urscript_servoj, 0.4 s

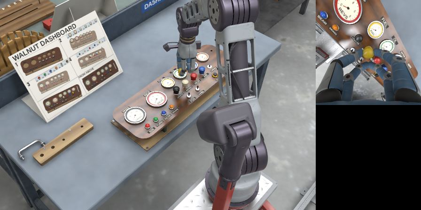R joints 31 22 111 0 47 6, 692 -251 162, -1 1 -100, 81 -59 -1, 20, tips 18 -18 146, 18 18 146, -18 4 146, -18 -5 146. Torso joints 441. Base. Camera 0 626 1184, 46 -48 -74, -72 -69 0
servoj([0.5347, 0.3767, 1.9455, 0.0017, 0.8285, 0.0965])
rq_move(215)
set_thumb([0.018, -0.018, 0.146])
set_index([0.018, 0.018, 0.146])
set_middle([-0.018, 0.004, 0.146])
set_ring([-0.018, -0.005, 0.146])
set_torso([0.441])
set_base([0.000, 0.000, 0.0000])

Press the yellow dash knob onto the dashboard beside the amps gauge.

servoj([0.7235, 0.5109, 1.7558, -0.0024, 0.8824, 0.0657])
rq_move(245)
set_thumb([0.018, 0.005, 0.135])
set_index([0.018, -0.014, 0.129])
set_middle([-0.018, -0.027, 0.124])
set_ring([-0.018, 0.028, 0.124])
set_base([0.000, 0.000, -0.0004])
